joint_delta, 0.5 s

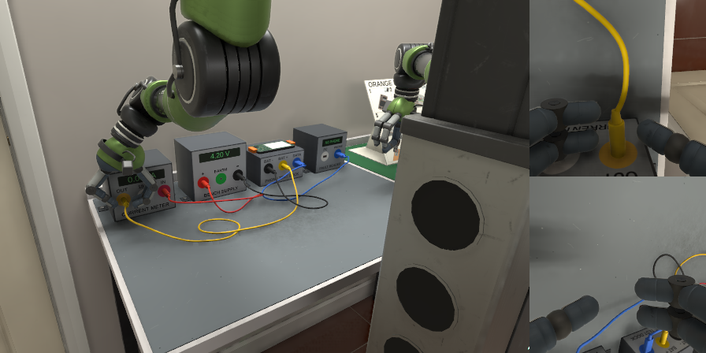R joints 36 -14 108 -1 -86 -140, 315 -321 113, -8 55 -83, -25 79 56, 26, tips 0 -22 129, 12 21 130, -12 21 130. L joints -1 -1 82 -44 -79 -89, 457 299 43, 1 6 -100, 14 99 6, 26, tips 0 23 129, 12 -21 131, -12 -21 130. Torso joints 825. Base. Camera -267 402 392, 78 -49 -38, -53 -85 1

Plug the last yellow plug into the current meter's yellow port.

R500500500500500500501t500500500i500500500m500500500 L500486537503483483499t500499500i500499500m500500500 B500500500
